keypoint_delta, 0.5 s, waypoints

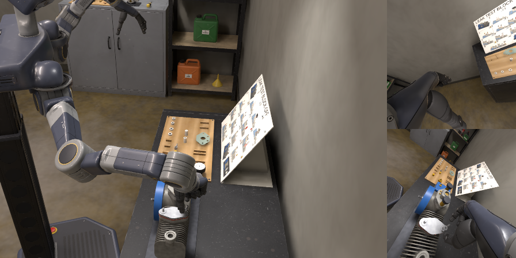R 6 718 726, 0 100 -2, 29 1 96, 17, tips 15 24 124, 15 70 126, 6 43 74, -10 40 66, -21 39 59. L -258 528 1592, 0 100 0, -95 0 -32, 96, tips 15 12 123, 21 -106 124, 4 -106 125, -13 -107 122, -28 -104 102. Base. Camera 887, 2 55 84, 100 -4 0

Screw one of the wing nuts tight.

R499499500502499495498500505t500500500i500500500m500500500r500500499l500500500 L499500500501500500501500500 B500500500
